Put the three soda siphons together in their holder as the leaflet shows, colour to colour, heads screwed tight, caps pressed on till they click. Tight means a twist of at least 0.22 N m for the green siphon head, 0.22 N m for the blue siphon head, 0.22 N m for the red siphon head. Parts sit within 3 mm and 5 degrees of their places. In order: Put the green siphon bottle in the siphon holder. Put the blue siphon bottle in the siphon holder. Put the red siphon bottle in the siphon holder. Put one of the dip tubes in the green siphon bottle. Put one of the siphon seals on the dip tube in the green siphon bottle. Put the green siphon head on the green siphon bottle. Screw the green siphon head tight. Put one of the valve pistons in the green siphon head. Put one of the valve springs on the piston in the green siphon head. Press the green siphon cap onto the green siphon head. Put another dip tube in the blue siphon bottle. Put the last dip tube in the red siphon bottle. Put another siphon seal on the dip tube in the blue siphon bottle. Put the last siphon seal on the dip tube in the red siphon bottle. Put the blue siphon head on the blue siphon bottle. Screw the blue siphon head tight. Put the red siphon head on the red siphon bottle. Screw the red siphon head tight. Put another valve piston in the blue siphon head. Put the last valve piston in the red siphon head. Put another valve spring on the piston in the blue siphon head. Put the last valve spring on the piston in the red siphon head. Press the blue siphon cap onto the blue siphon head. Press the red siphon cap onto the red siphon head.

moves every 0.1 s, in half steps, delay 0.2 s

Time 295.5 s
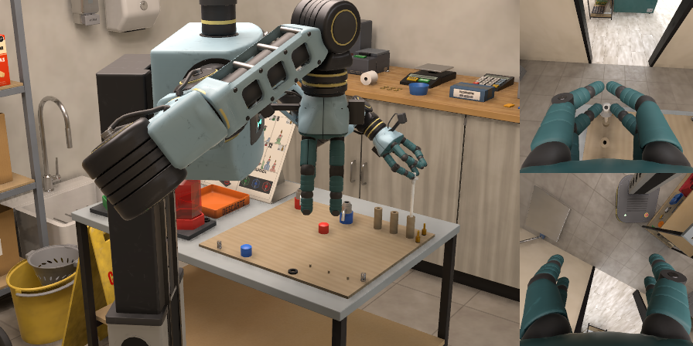C519 R520589486500600500510500600111t519434631i519566631m481566631r481434631e463569449 L599658706567557453443500418000t518506632i519491631m481487632r481513632e533614662

L497486499t500492496i500510495m500512495r500487495
L497472499t500496498i500504497m500507497r500493497
L498456501
L497440499
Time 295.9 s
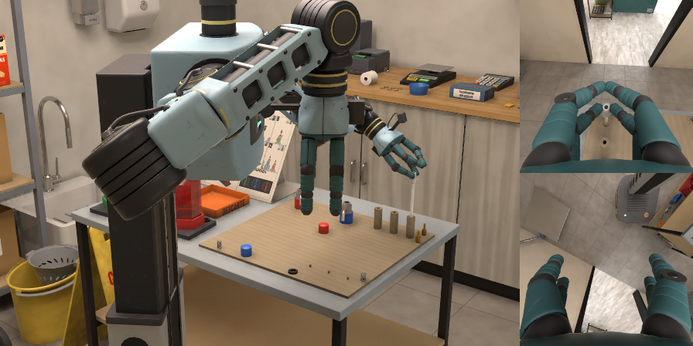C519 R520589486500600500510500600111t519434631i519566631m481566631r481434631e463569449 L599657706567557453443500418000t518504631i519492631m481488632r481512632e534614662

L497426499
L494418500t500498498
L488414502500498500500m500506498e524482490
L468420505500496500500e514492491
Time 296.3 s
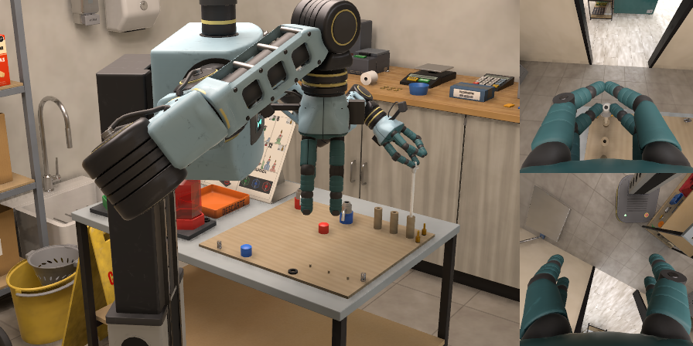C519 R520589486500600500510500600111t519434631i519566631m481566631r481434631e463569449 L599649706567558453443501418000t518504631i519491631m481488631r481512631e535613660

L444430509498490501500t500498499i500504498e471528502
L417440512498488501500e419562516
L393450514497484499500e380578527
L376454514497484499500e366570528
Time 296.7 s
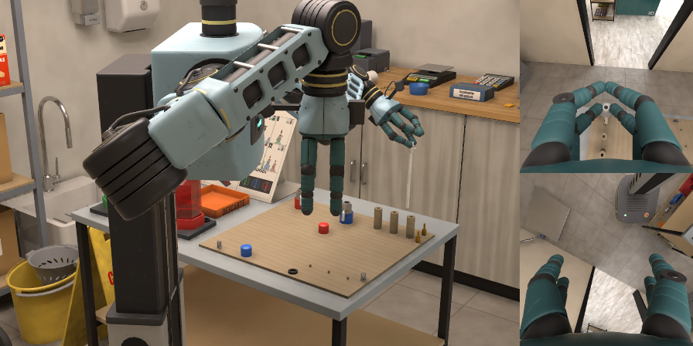C519 R521589486500600500510500600111t519434631i519566631m481566631r481434631e463569449 L594634707569558457446501416000t518505630i519492630m481488632r481512631e533616659

L365458515497482497500e366556523
L362460517497480499500e371540520
L362464517497480499500i500503499e378528515
L362464517499480498500e383518511
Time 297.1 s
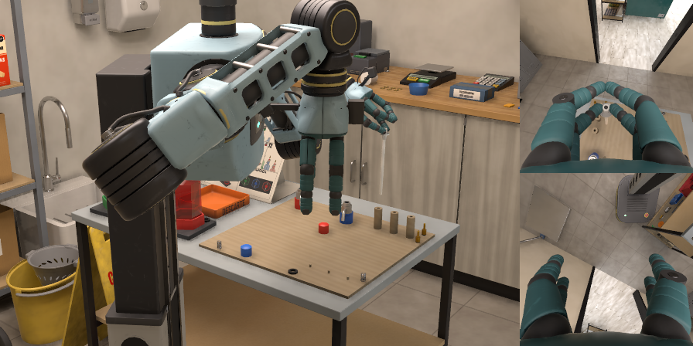C519 R520589486500600500510500600111t519434631i519566631m481566631r481434631e463569449 L574627710573558464456501410000t518505630i519492630m481488632r481512631e512626663

L360466519499480498500e388510507
L360466519499478498500e389504505
L359468520498478501500e382496503
L359468520498478501500e372488498
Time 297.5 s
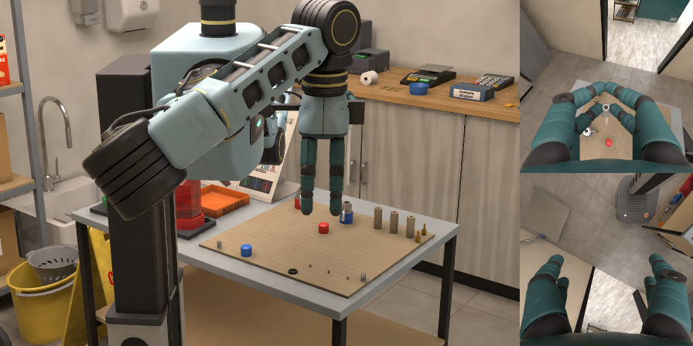C519 R520589486500600500510500600111t519434631i519566631m481566631r481434631e463569449 L552621714577558474467501406000t518505630i519492630m481488632r481512631e493629665

L359468520498478501500e364476492
L359470520499478498500e361466485
L359472520499478498500e361456477
L360472519500478500500e365446471
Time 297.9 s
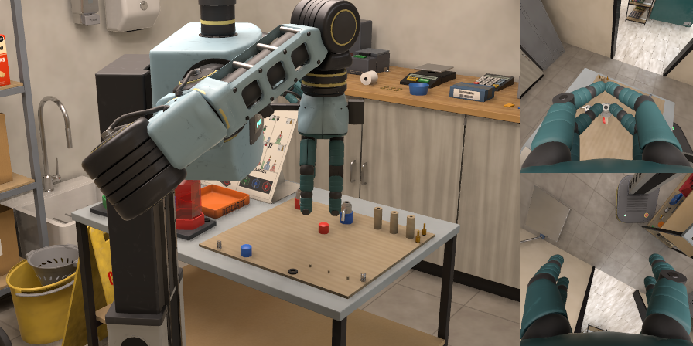C519 R520589486500600500510500600111t519434631i519566631m481566631r481434631e463569449 L529616717580558484480500402000t518505630i519492630m481488632r481512631e472626664

L360472519500478500500t500498499e371436465
L360474519500478500500e384430460
L361474521500478500500e408438462
L361476521500476500500
